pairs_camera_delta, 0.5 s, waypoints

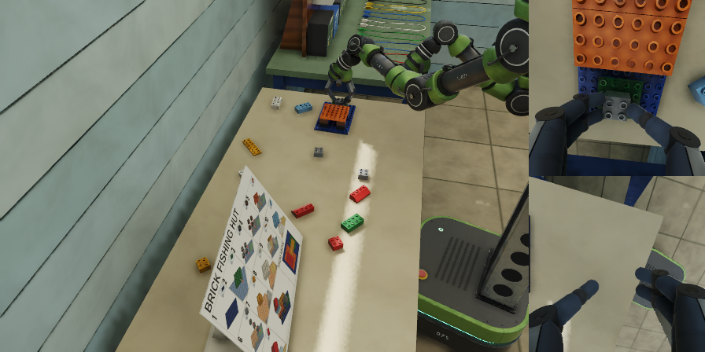R 536 -307 1581, 4 74 67, 100 -7 2, 45, tips 0 -31 145, 12 31 146, -12 31 146. L 296 -302 1703, 9 75 66, -95 -13 28, 26, tips 0 20 144, 12 -22 146, -12 -23 146. Base. Camera 1724, -4 -74 -67

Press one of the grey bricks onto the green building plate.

R: position x=+0 y=+0 z=+0 rotation rx=+0.0 ry=-0.5 rz=-0.6 grip=+1 thumb thumb_x=+0 thumb_y=+1 thumb_z=+0 index index_x=+0 index_y=-1 index_z=+0 middle middle_x=+0 middle_y=+0 middle_z=+0 | L: position x=-2 y=+3 z=+5 rotation rx=+0.2 ry=-0.9 rz=+0.1 grip=-14 thumb thumb_x=+0 thumb_y=-21 thumb_z=-9 index index_x=+0 index_y=+19 index_z=-7 middle middle_x=+0 middle_y=+18 middle_z=-6 | base forward=+0 left=+0 turn_left=+0.0
